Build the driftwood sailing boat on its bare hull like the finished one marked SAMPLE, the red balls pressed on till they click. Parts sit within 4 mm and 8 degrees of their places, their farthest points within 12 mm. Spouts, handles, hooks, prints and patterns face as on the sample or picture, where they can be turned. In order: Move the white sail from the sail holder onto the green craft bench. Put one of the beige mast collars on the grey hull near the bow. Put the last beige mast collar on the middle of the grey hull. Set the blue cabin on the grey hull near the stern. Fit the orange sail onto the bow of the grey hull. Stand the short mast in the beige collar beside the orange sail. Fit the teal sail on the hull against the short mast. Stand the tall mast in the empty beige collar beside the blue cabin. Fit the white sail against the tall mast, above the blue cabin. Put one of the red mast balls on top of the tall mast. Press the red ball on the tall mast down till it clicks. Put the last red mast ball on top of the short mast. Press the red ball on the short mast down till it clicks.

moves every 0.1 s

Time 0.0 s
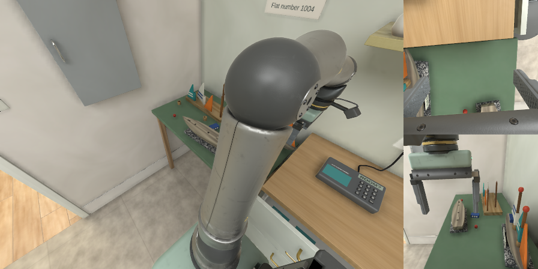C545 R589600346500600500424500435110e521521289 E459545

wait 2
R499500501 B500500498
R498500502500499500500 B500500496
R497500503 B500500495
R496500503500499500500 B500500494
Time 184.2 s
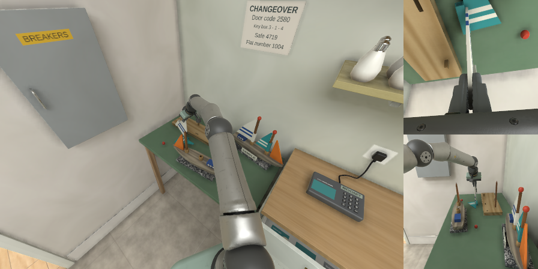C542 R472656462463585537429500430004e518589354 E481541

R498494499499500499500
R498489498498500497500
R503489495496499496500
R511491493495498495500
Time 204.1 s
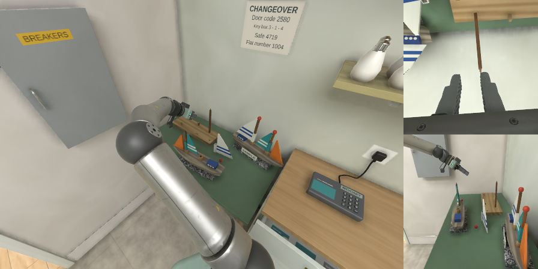C542 R493625435549563560422501562025e468562313 E481541

R529500545502501499500
R528502545502501499500
R528505545502501498500
R528507545503501499500
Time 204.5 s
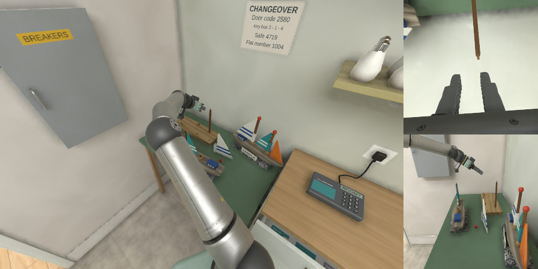C542 R504625453551561561423501564025e477572331 E481541

R527511544502501499500
R525514541502501499500
R520516534
R516516525
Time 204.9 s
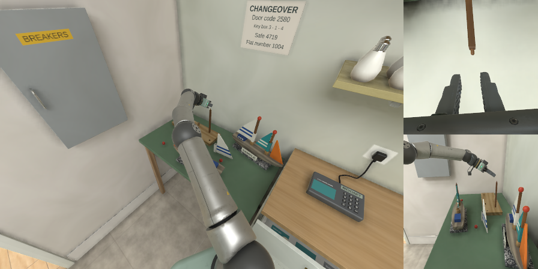C542 R517631473553558561424500565025e491589347 E481541

R510513516
R505509509501500499500
R501504504
R500501501
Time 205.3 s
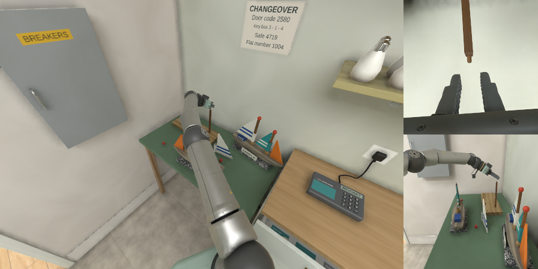C542 R520635477554557562424500566025e497597351 E481541

hold
hold
hold
hold
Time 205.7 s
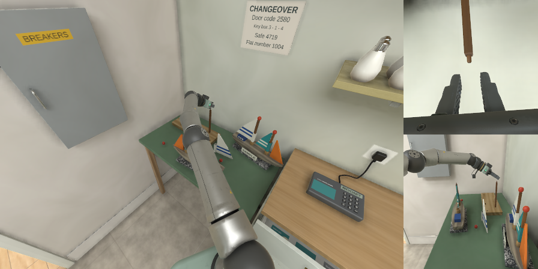C542 R520635477554557562424500565025e497597351 E481541

R500505500
R500511500
R500520501
R500526501
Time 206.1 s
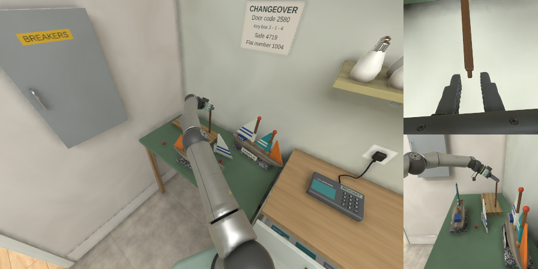C542 R520642478554557562424500565025e497599352 E481541

R500528500
R500524499500499500500
R500517500
R500510500
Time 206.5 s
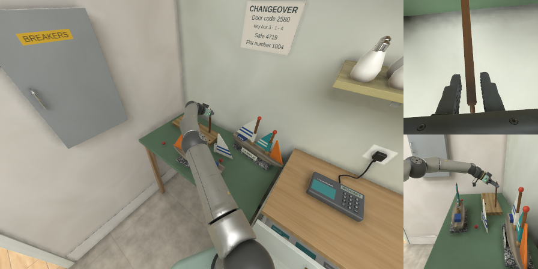C542 R520651478553557562424500565025e495604352 E481541

R500505500
hold
hold
R500500500500500501475
hold
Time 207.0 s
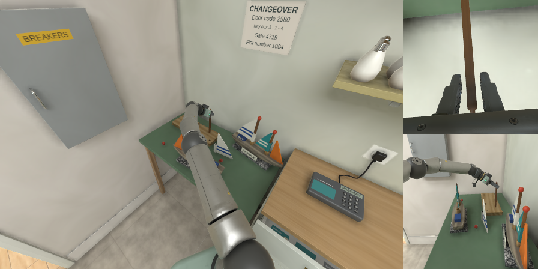C542 R520652478553557562424500565010e495604352 E481541

hold
hold
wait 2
R500494500
R500486500
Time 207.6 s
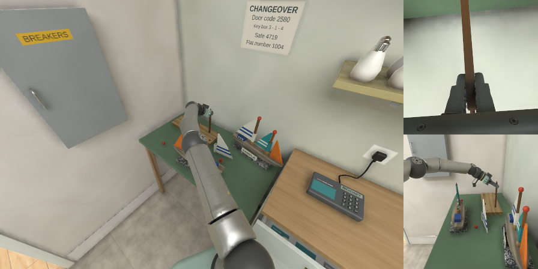C542 R520651478553558562424500565010e495603352 E481541

R499476498
R499469495
R496465483
R493467470500499499500
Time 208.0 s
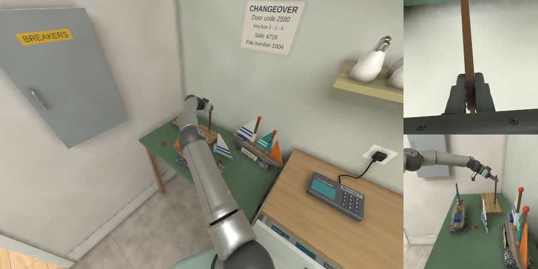C542 R519638474553558562424500565010e492592348 E481541

R490471459500498499500
R491477453
R491482451499499500500
R490485451499498500500
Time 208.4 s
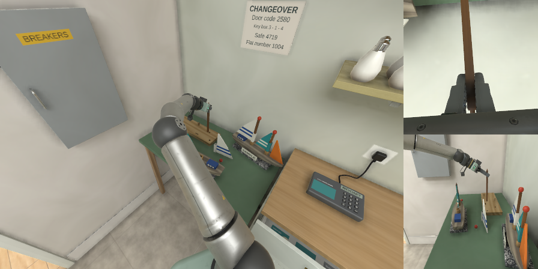C542 R515627455551557564422500562010e478570330 E481541

R490487450500498500500
R490488449500498500500
R490489449
R490491450499499500500
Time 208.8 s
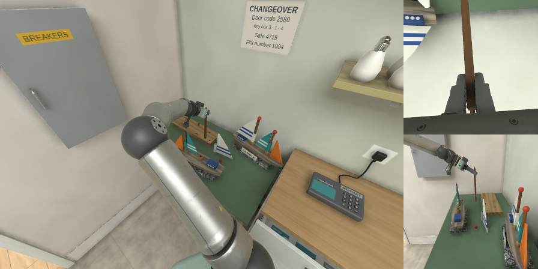C542 R510622432548557566419500559010e470557309 E481541

R490493449500498500500
R490494450
R490497454500499500500
R492501461
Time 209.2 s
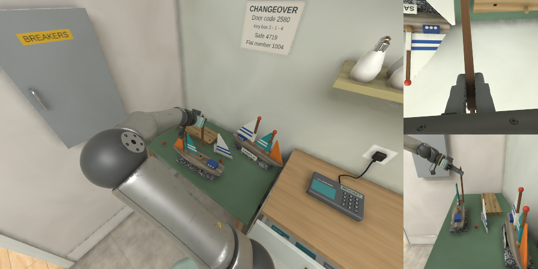C542 R505620410546558568417499556010e466549288 E481541

R495507473
R496511484500500499500
R498512493
R500510498
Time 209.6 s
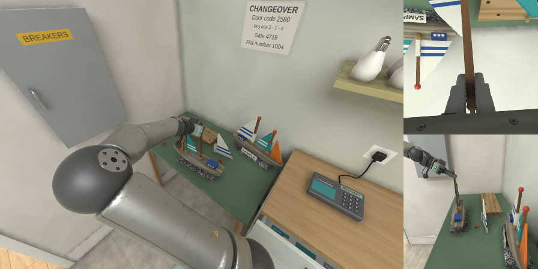C542 R504624401546557568417500556010e462551281 E481541

R500506500
hold
hold
hold
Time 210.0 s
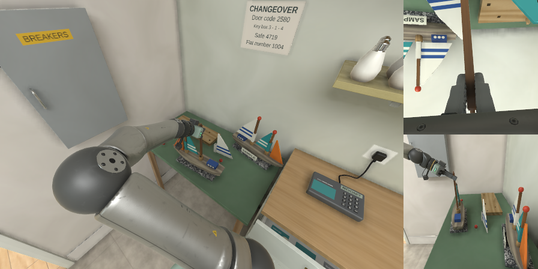C542 R503625401546557568417500556010e461552281 E481541

R500505501
R500511501
R500516500
R500517500
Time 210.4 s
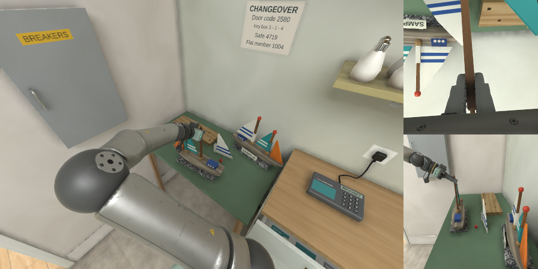C542 R503630401546557568417500556010e459555283 E481541

R500515500
R500510500
R500505500
hold
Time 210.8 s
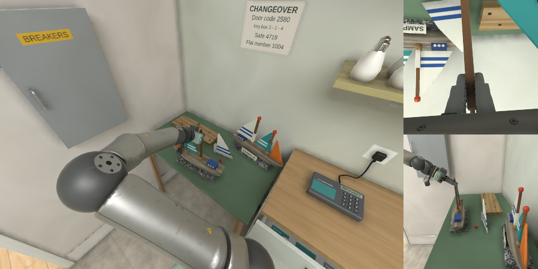C542 R503634401546557568417500556010e457558284 E481541

hold
hold
R501501499
R501503499
R500504499
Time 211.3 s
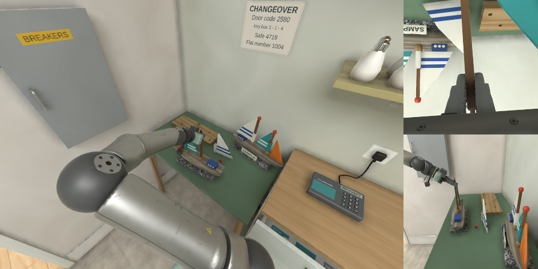C542 R504635401546557568417500556010e456558285 E481541

R500504499
R500505500
R500506500
R500506500
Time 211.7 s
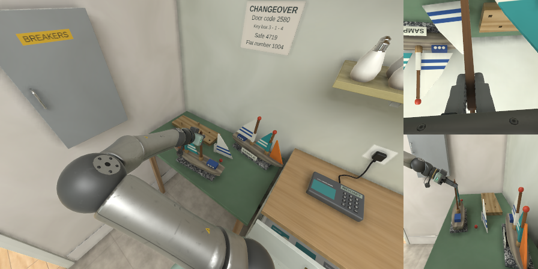C541 R504637401546557568417499556010e455559285 E481541

R500507500
R500508501
R500508501499500500500
R500508501
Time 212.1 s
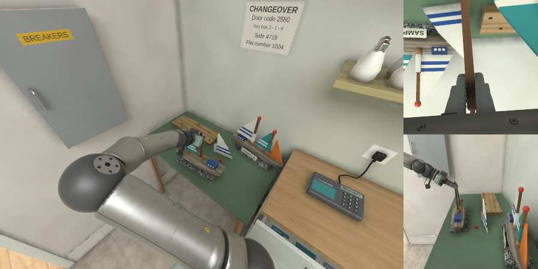C541 R504639401546557568417500556010e455561286 E481541

R500508500
R500506500
hold
hold
R500505501
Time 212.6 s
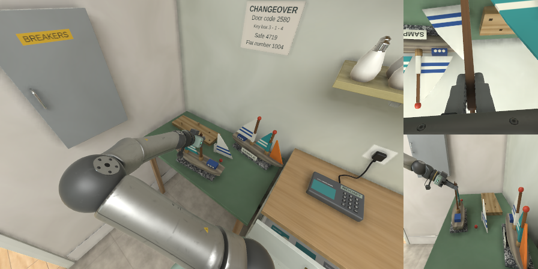C541 R504640401546557568417500556010e454562286 E481541

R500507501
R500508500
R500507500
hold
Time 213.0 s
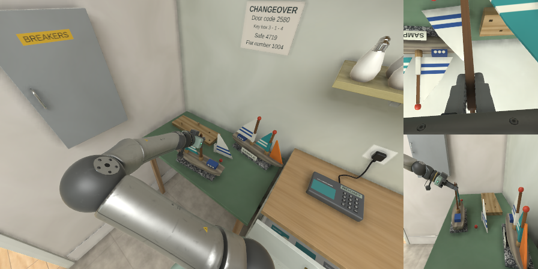C541 R504641401546557568417499556010e454563287 E481541

hold
R500504501
R500502501
R500501500
R500501500
hold
